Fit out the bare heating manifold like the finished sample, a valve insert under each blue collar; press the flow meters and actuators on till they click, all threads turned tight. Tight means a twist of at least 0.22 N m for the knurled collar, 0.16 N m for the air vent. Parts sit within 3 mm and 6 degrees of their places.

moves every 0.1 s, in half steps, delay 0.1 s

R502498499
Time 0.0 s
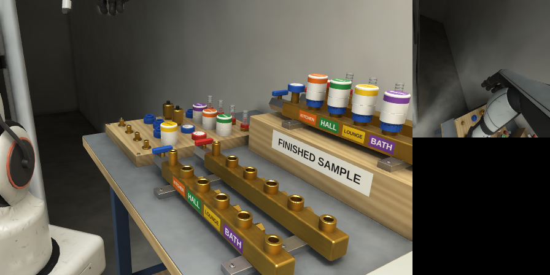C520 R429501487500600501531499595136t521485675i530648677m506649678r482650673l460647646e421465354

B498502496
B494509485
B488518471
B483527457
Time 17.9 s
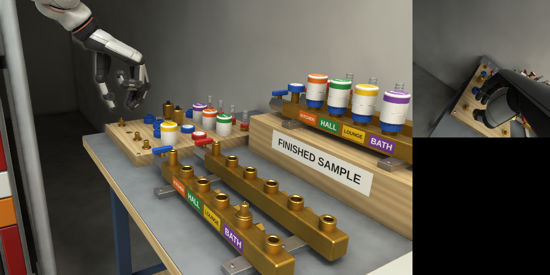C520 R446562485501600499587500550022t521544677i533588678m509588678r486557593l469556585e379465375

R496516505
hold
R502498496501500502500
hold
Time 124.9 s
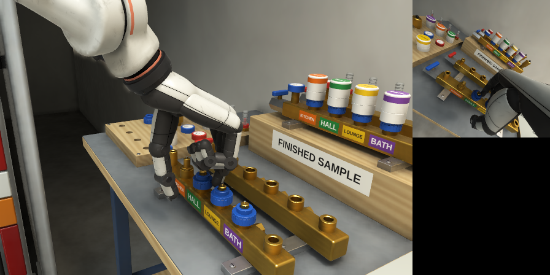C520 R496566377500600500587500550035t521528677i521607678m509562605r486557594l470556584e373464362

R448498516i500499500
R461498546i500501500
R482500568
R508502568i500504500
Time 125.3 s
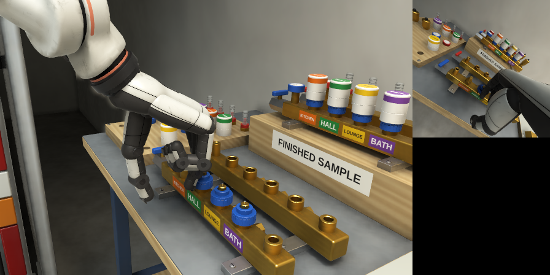C520 R487566381501600500587499549032t521528677i521600677m509562605r486557594l470556584e364464361

R533502552i500506501
R548500520
R548500482i499500500
R536498451i500499500
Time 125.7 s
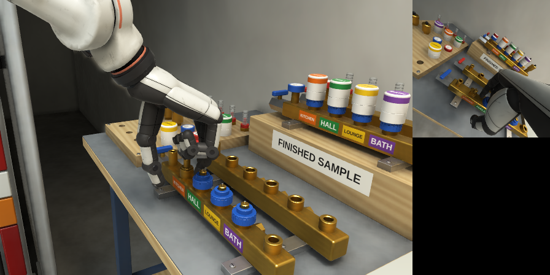C520 R494566390500600499587500550035t521528677i522606678m509562605r486557594l470556584e373464362

R516498431
R493496427i499494499
R467498445i500490499
R451498478i500492499
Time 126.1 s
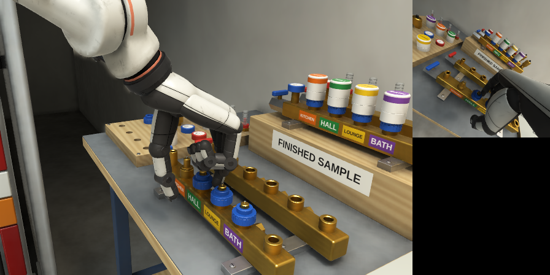C520 R497566378500600500587500550037t521528676i521610679m509562605r486557594l470556584e375464361

R448500516i500498500
R460500547i500501500
R483500567i500502500
R509500569i500505501
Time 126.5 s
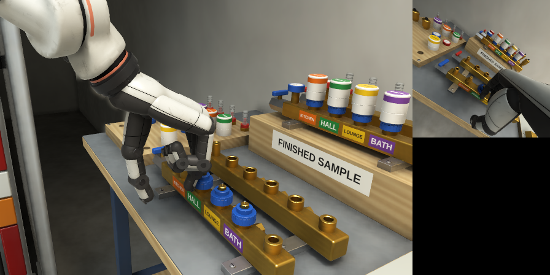C520 R487566379501600500587499549032t521528677i521601677m509562605r486557594l470556584e365464362

R534500549i500507501
R547500519501500502500t500502500i500499500
R549500483t501507499i501492499m500500498r500500498l500500499
R543498471t500504500i500495500m499500500r500499500l500500501
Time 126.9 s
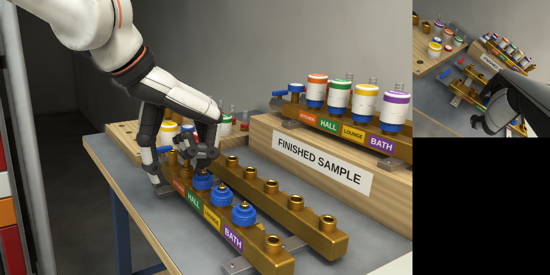C520 R494566390500600499587501550033t521529676i522604678m509562605r486557594l470556584e374464362

R531498481t500506499i500493499m499500500r500500499l501500500
R524498493t501512498i500486497m500500496r500501496l501501497
R516500501t502521495i502476494r500500496
R508498502t502523494i503475493m500500495r500500496l501500496
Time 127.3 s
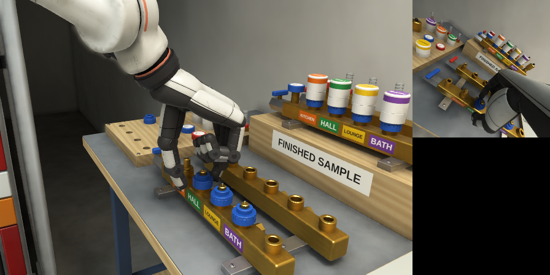C520 R500566387499600500587500550021t522538675i523599677m509562603r486557592l470556583e378464362

R502498499499504498500m500500496r500500496l501501497
Rt501523493i503476493m500500496r500501496l501501497
R502496499502504499500t501524493i502475493m500500496r500501496l500501497
R501498497500508500500m500500496r500501496l500500497
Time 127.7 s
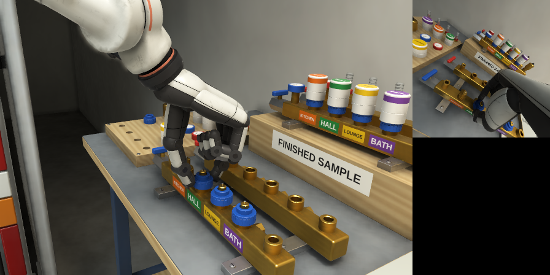C520 R501566388500600500588500548013t523543675i524593677m509562597r486558586l470557578e379464362

R501498497500514500500t501526492m500500496r499501496l500501497
R499498498499520498500i503475492m500501496r499501497l500501497
R499500498499528498500
R499500498499536498500t503525492m500502498r500502498l500501498
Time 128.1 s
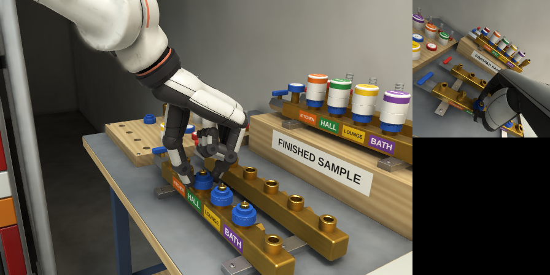C520 R501566388500600500593500537013t521543675i522592677m509562591r486559581l469559574e376464362

R501500497498538501500
R501500497498538501500
R499500496497538499500
R499498496499538498500t507526492i503476492r499501499
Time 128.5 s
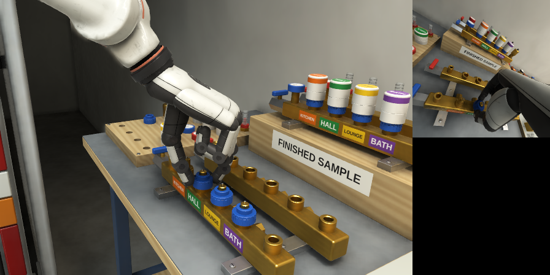C520 R501566388499600501599500514013t518543675i522592677m509564589r486560580l469560572e375464362

R498500497500538500500
R499500498498534501500
R499500498497524499500t510525492i503476492
R498500497497518499500
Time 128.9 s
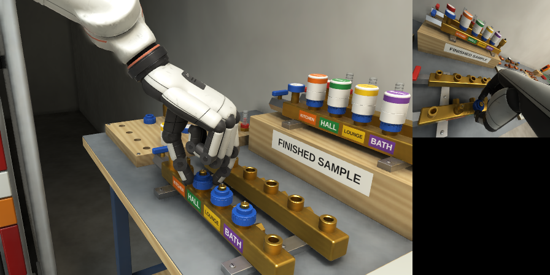C520 R501566388500600501599500488013t517543675i523592677m509564589r485561579l469560572e375464362

R498498497498514501500
R499500498499514503500
R499500498500514500500
R499498498500496500500t512526492
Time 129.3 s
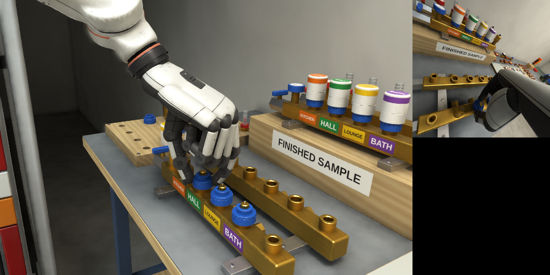C520 R501566388500600500597500477014t517543675i523592677m509564589r485561579l469560572e376464362

hold
hold
hold
hold
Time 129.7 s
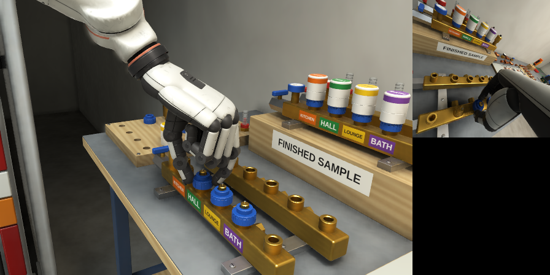C520 R501566388500600500598500480014t518543675i523592677m509564589r485561579l469560572e375464362

Rt506515496i501487496
Rt501501500i500499500
Rt500499500i500501500
Rt500499500i500501500
Rt501498500i500501500
Rt501498500i500502500
Rt501496500i500503500
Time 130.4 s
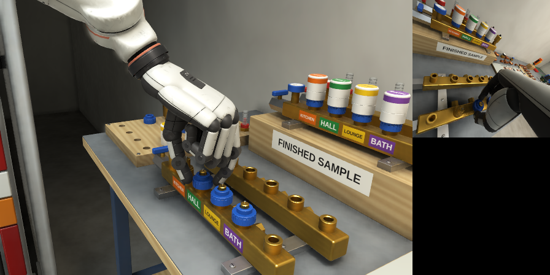C520 R501566388500600500598500479018t517540675i523594677m509564589r485561579l469560572e375464362

Rt500498500i500503500
Rt501496500m500499506r500498505l501497503
Rt502496501i499501501m500499508l500498504
R498492501i499502500m500500508r501496506l501497508
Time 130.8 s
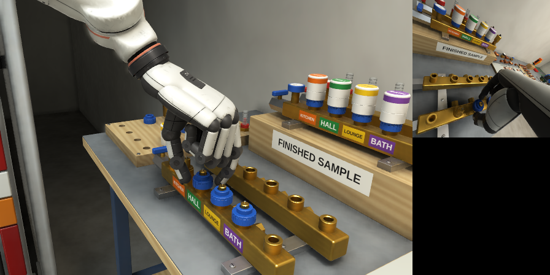C520 R501566388500600500598500479023t519536675i523598677m509563593r486559582l469558574e375464362

R498474501t502498501m500500508r500499508l501499505
R496462508499496498500m500498506r500499506
R489462527500486500500m500499505r500501505l501500502
R484472547500476500500r500500503l500500502
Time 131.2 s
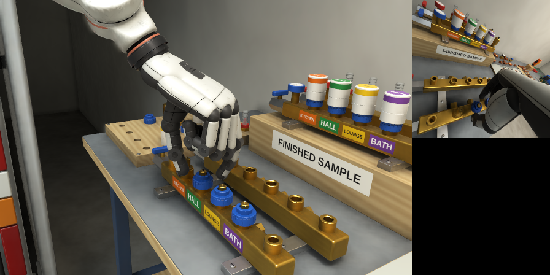C520 R501561389501600500598499480027t521533676i522600677m509562602r486557590l469556580e373464362

R480480562500466500500m500501502r500500503l500500502
R477486569500462500500l500500502
R475490570501462502500
R475492573503462501500l501499502
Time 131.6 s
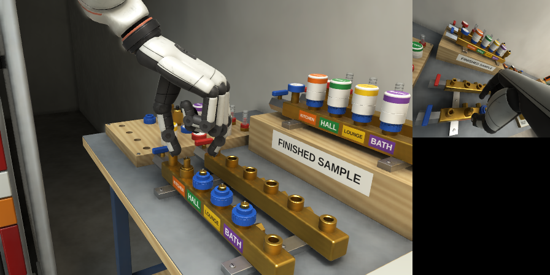C520 R496557403501600499600499506027t521533676i522600677m509562605r486557594l469556583e370464360

R475494573503460501500
R474498571503460501500
R475498573503460501500
R475500573504462502500
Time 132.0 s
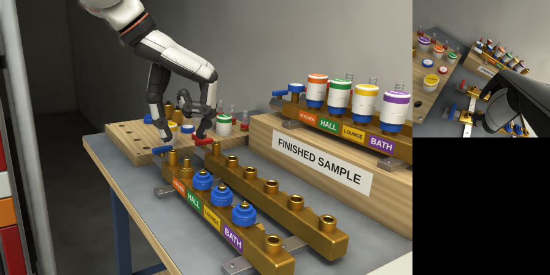C520 R490556418501600499594499535027t521533676i522600677m509562605r486557594l470555585e371464361

R475500573504462502500
R475500570503462501500
R475498570503462501500
R475500573504460502500
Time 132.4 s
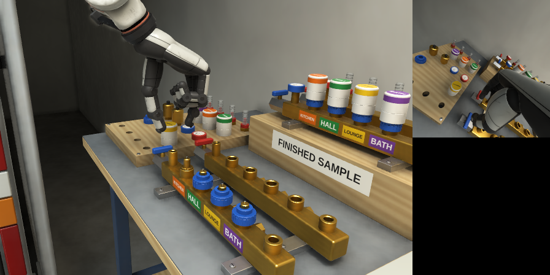C520 R486555432501600499582500557027t521533676i522600677m509562605r486557594l470555585e373464362

R475500573504460502500
R474502571502462503500
R475500573503462501500
R477500572503460501500
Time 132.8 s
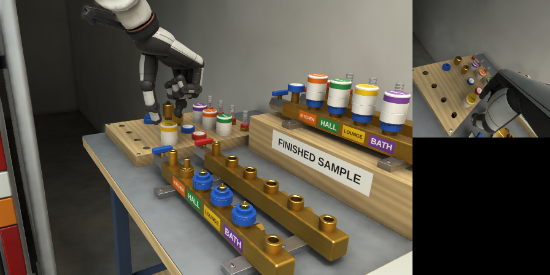C520 R480556450501600499559501581027t521533676i522600677m509562605r486557594l470555585e381464367

R475500570504462502500
R475500570504462502500
R475502570503462501500
R477504572501460502500
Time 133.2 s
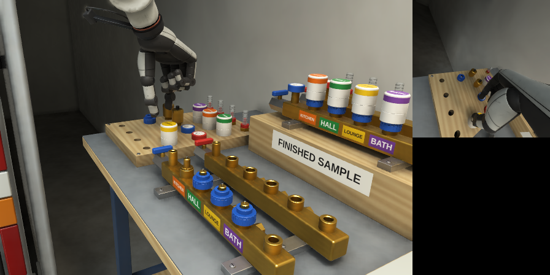C520 R474556465501600499534500594027t521533676i522600677m509562605r486557594l470555585e389466373

R475506573501460502500
R477508572504462502500
R475510570504462502500
R476516567501462502500
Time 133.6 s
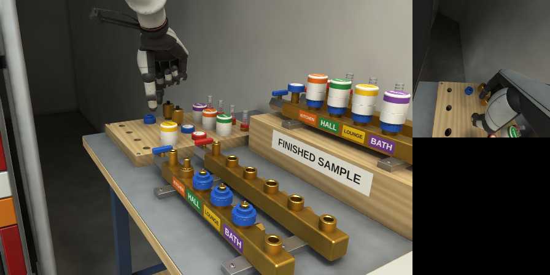C520 R469557481501600499505501600027t521533676i522600677m509562605r486557594l470555585e397470383

R476524565501464502500
R480528552503468501500
R488530532503476501500
R494524516501486502500
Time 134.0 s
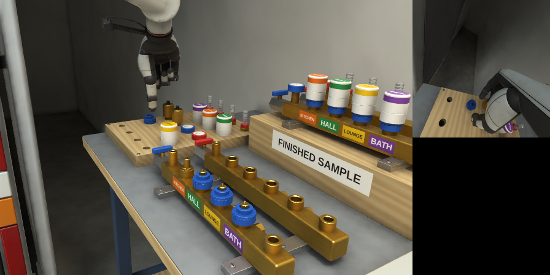C520 R464562494501600499479501598027t521533676i522600677m509562605r486557594l470555585e405476393

R498512504
R499502498503500501500
hold
R501498497
